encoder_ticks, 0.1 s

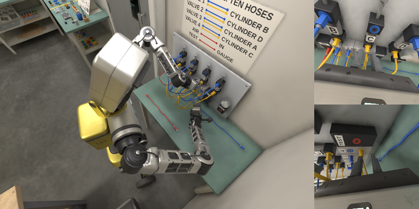R joints 66 22 -111 78 -69 -24 40, 551 52 91, 62 75 -22, 9 -35 -93, 25. L joints 112 25 -123 111 46 -75 -66, 543 125 251, 77 19 -61, 24 -97 0, 25. Torso joints 464. Base. Camera 110 -379 986, 16 51 -84, 93 -37 -5
2798,2295,790,2933,1258,1776,2501,25,3318,2332,653,3316,2576,1196,1295,25,464,0,0,2048

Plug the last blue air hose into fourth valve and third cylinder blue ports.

2790,2372,759,2993,1187,1741,2545,25,3373,2367,675,3373,2626,1172,1274,24,464,0,0,2048
